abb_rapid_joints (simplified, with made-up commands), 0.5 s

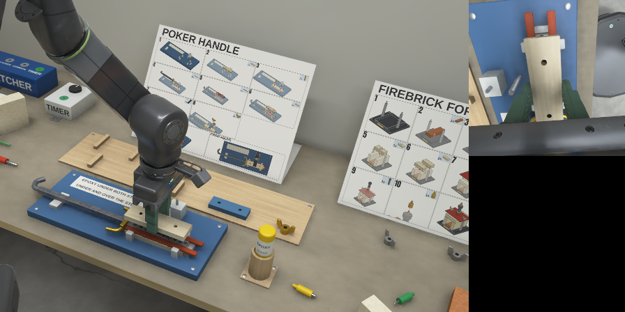R joints 57 40 102 0 38 68, 234 -386 73, 0 0 -100, -82 58 0, 37. Torso joints 472. Base. Camera -494 -298 772, 77 -24 -59, -23 -97 10
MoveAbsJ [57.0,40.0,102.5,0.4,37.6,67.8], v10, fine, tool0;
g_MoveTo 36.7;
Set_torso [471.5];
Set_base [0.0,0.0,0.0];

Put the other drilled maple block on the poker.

MoveAbsJ [57.0,42.9,102.7,0.4,34.4,67.8], v50, fine, tool0;
g_MoveTo 0.3;
Set_base [0.1,0.1,0.0];
